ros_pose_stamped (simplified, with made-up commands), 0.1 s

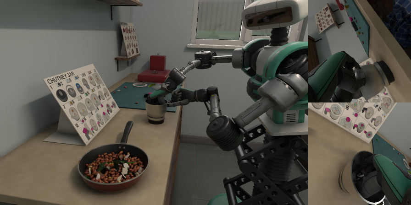R 546 -71 855, -3 -6 -100, 94 -34 0, 27, tips 15 18 124, 15 77 125, 6 43 71, -10 41 62, -21 39 57. L 482 -100 891, 87 40 -30, -41 91 1, 12, tips 15 -28 124, 15 -65 125, 7 -45 63, -10 -43 56, -22 -41 51. Base. Camera 394 934 1244, 15 -94 -32, -98 -17 3
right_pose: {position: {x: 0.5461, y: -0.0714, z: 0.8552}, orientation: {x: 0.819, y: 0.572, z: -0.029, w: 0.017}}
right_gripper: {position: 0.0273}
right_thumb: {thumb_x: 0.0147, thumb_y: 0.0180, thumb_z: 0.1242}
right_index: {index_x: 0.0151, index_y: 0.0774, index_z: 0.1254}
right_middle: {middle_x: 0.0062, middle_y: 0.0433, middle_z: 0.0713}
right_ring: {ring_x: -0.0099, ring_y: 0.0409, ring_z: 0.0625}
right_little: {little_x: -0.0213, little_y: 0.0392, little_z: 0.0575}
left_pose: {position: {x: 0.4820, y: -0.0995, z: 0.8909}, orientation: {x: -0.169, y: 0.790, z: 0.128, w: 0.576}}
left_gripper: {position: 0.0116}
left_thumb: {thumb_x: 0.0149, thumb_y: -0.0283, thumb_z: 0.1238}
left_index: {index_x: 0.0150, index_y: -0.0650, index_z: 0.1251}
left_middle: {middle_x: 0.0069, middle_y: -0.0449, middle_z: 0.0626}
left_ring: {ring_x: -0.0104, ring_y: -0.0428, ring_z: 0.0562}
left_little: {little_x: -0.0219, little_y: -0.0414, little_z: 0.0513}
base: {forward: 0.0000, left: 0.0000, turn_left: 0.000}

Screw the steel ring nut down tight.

right_pose: {position: {x: 0.5455, y: -0.0717, z: 0.8543}, orientation: {x: 0.788, y: 0.614, z: -0.029, w: 0.021}}
right_gripper: {position: 0.0272}
right_thumb: {thumb_x: 0.0148, thumb_y: 0.0169, thumb_z: 0.1242}
right_index: {index_x: 0.0151, index_y: 0.0758, index_z: 0.1254}
right_middle: {middle_x: 0.0062, middle_y: 0.0436, middle_z: 0.0737}
right_ring: {ring_x: -0.0100, ring_y: 0.0414, ring_z: 0.0640}
right_little: {little_x: -0.0210, little_y: 0.0389, little_z: 0.0593}
left_pose: {position: {x: 0.4819, y: -0.0992, z: 0.8911}, orientation: {x: -0.170, y: 0.789, z: 0.127, w: 0.576}}
left_gripper: {position: 0.0000}
left_thumb: {thumb_x: 0.0214, thumb_y: -0.0635, thumb_z: 0.1078}
left_index: {index_x: 0.0217, index_y: -0.0303, index_z: 0.1085}
left_middle: {middle_x: 0.0069, middle_y: -0.0444, middle_z: 0.0629}
left_ring: {ring_x: -0.0106, ring_y: -0.0431, ring_z: 0.0561}
left_little: {little_x: -0.0215, little_y: -0.0414, little_z: 0.0513}
